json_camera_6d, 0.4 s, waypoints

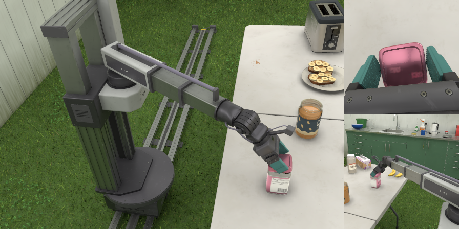R 369 152 1159, 69 69 22, -28 53 -80, 81. Camera 1764, -10 -77 -63
{"arm": {"position": [0.369, 0.152, 1.159], "rotation": [0.673, -0.486, -0.557, -0.277, 0.534, -0.799], "gripper": 0.081}}

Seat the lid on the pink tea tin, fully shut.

{"arm": {"position": [0.371, 0.162, 1.164], "rotation": [0.717, -0.392, -0.577, -0.271, 0.605, -0.748], "gripper": 0.071}}
